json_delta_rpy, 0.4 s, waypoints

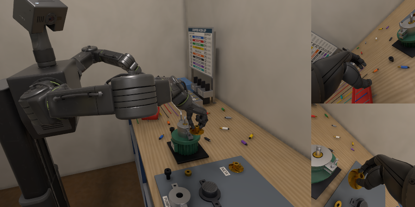R 564 -137 204, 0 0 -100, 100 1 0, 13, tips 13 25 104, 19 51 105, 5 51 105, -9 35 47, -18 34 43. L 451 270 241, 0 0 -100, -100 0 0, 38, tips 12 -14 104, 20 -65 106, 6 -65 106, -9 -34 55, -18 -33 50. Base. Camera 284 -818 604, 17 91 -37, 97 -22 -9

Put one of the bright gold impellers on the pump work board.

{"right": {"position": {"x": 0.6, "y": -34.0, "z": -104.2}, "rotation": {"roll": -0.2, "pitch": 0.0, "yaw": 0.7}, "grip": 0.00, "thumb": {"thumb_x": 1.2, "thumb_y": 11.3, "thumb_z": -2.9}, "index": {"index_x": -1.0, "index_y": -6.1, "index_z": -1.8}, "middle": {"middle_x": -0.2, "middle_y": -6.2, "middle_z": -2.2}, "ring": {"ring_x": 0.8, "ring_y": -0.6, "ring_z": 0.6}, "little": {"little_x": 0.4, "little_y": 0.0, "little_z": -0.1}}, "left": {"position": {"x": 0.5, "y": 1.3, "z": -0.6}, "rotation": {"roll": -0.3, "pitch": 0.2, "yaw": 0.8}, "grip": 0.48, "thumb": {"thumb_x": 0.1, "thumb_y": 0.1, "thumb_z": 0.0}, "index": {"index_x": 0.0, "index_y": -0.7, "index_z": 0.0}, "ring": {"ring_x": 0.0, "ring_y": 0.1, "ring_z": -0.7}, "little": {"little_x": -0.6, "little_y": 0.0, "little_z": -0.6}}, "base": {"forward": 0.0, "left": -0.1, "turn_left": 0.0}}
